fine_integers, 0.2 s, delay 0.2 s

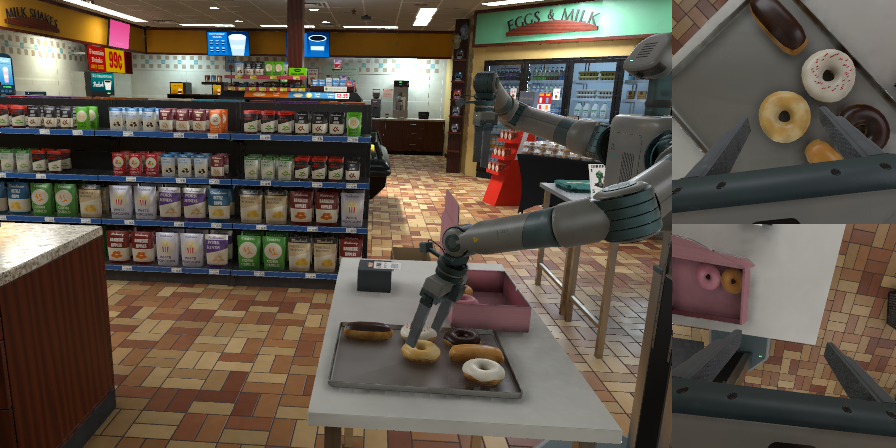R 447 -344 415, 0 0 -100, 0 -100 0, 128. L 679 320 70, 25 -18 -95, -59 -81 0, 107. Base. Camera 830 1578 630, 5 -97 -23, -100 -6 2
44687,-34421,41460,31409,-1,-33,12800,67851,32020,7045,28615,-9328,4594,10692,0,0,0

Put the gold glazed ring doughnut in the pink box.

44744,-34414,41439,31420,-1,-39,12800,68053,32223,2176,28617,-9327,4586,10692,6,-1,-3
